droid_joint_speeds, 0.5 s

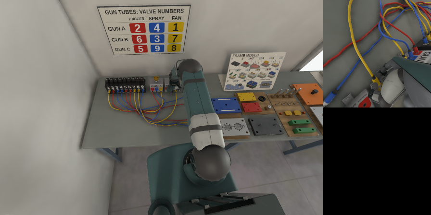R joints 4 76 69 20 -99, 681 -76 44, 26 -61 -74, 9 78 -61, 5, tips 19 33 106, 19 59 108, 6 45 63. Torso joints 832. Base. Head -10 59. Camera 7 161 948, 51 -9 -86, -17 -98 0

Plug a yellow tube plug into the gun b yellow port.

[-0.01, -0.07, 0.19, -0.12, 0.01, 0.94, -0.002, 0.003, 0.000, -0.002, 0.004, 0.000, 0.000, -0.004, 0.014, 0.000, 0.000, 0.000, 0.000, 0.00, 0.00]
